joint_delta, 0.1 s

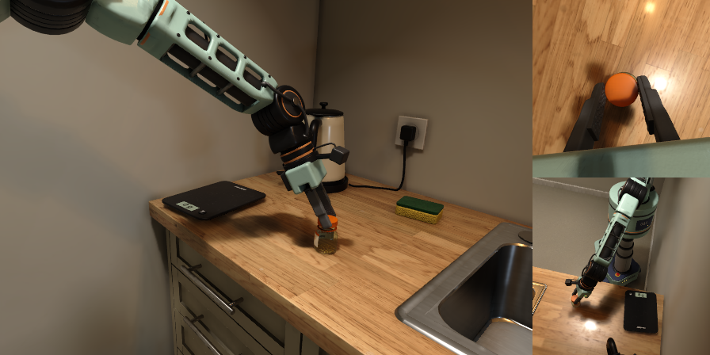R joints 44 72 -18 54 -12 40 -113, 450 -676 57, -14 -47 -87, -96 28 0, 35. Torso joints 284. Camera -154 -587 338, 95 6 -31, 7 -100 3

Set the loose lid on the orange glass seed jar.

R497548476407528606600491
